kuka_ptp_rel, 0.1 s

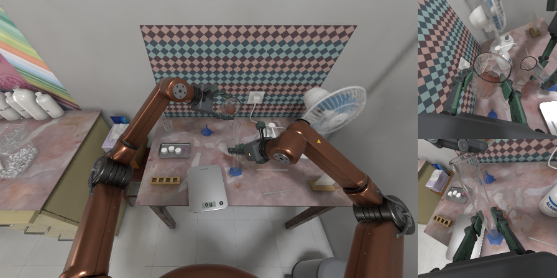R joints 70 63 -28 111 -106 75 28, 677 -112 170, 52 42 -74, 51 -85 -12, 28. L joints 91 34 -31 65 -93 69 -76, 804 -91 290, 33 -76 -56, -77 14 -63, 68. Torso joints 165. Camera 264 0 750, 63 0 -78, 0 -100 0

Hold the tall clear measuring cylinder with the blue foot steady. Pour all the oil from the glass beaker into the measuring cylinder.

R: GRIP(20.0)
L: PTP_REL {A1 -0.53, A2 0.77, A3 -0.40, A4 3.10, A5 -2.05, A6 -1.32, A7 0.56}
L: GRIP(58.1)
